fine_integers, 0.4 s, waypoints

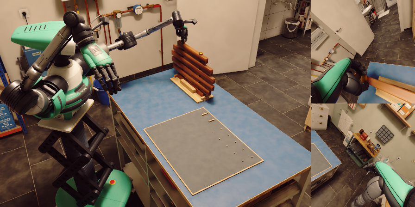R 432 -322 593, 0 0 -100, 88 -48 0, 96, tips 15 -12 123, 21 106 124, 4 106 125, -13 107 122, -28 104 102. L 483 672 318, 1 2 -100, -1 -100 -2, 21, tips 15 -29 124, 24 -65 126, 6 -65 125, -10 -41 66, -21 -39 59. Base. Camera 852 -1065 1096, -26 77 -58, 96 29 -5
43217,-32214,59316,-26984,-15999,15,9600,1497,-1204,12306,2110,10565,12424,396,10633,12532,-1253,10669,12163,-2814,10437,10222,48289,67172,31753,-31216,164,-159,2136,1472,-2866,12435,2417,-6471,12552,587,-6534,12532,-1013,-4055,6564,-2109,-3861,5918,0,0,0

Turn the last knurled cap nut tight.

43088,-32143,59375,-26993,-16005,4,9600,1492,-1200,12307,2112,10562,12425,393,10631,12533,-1256,10666,12164,-2816,10434,10224,48092,67097,31576,-28251,13394,36,379,1589,-3738,12228,2317,-6068,12452,583,-6257,12408,-1013,-4055,6265,-2059,-3911,5669,0,1,-5
